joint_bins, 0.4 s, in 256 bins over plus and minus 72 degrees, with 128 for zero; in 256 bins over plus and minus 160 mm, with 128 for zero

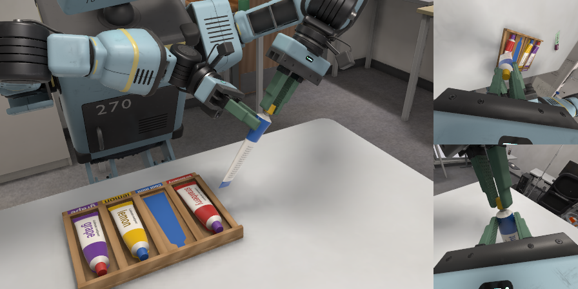R joints 144 1 -103 109 -142 72 -108, 515 148 180, 84 39 -37, 54 -70 48, 36. L joints -29 132 73 92 138 -74 41, 521 176 213, -1 -58 -82, 1 -82 58, 16. Torso joints 382. Base. Camera 1117 -204 553, -78 35 -51, 43 90 -5

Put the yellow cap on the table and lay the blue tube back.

128 128 128 128 128 128 128 70 140 132 109 127 140 133 204 22 128 128 128 128
